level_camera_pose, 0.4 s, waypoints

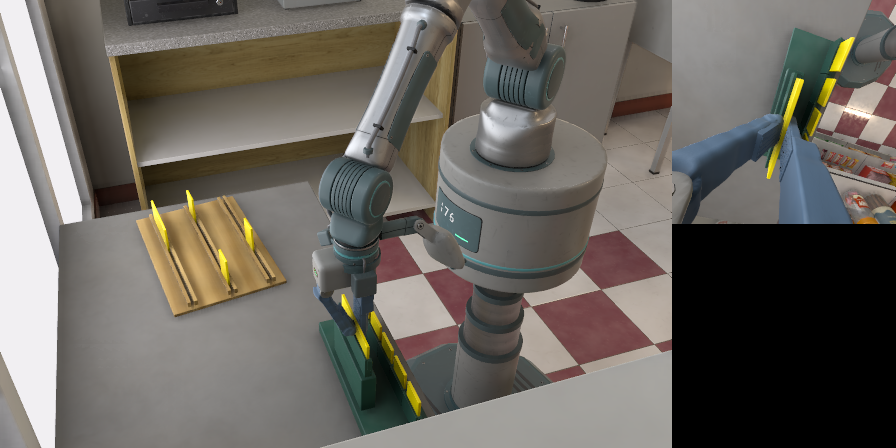R 24 731 747, 1 100 0, 96 -1 30, 3. Camera 862, -1 58 81, 100 1 0
R506683437501600500596499530003

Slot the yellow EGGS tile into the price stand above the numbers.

R506683437501600500596499529014
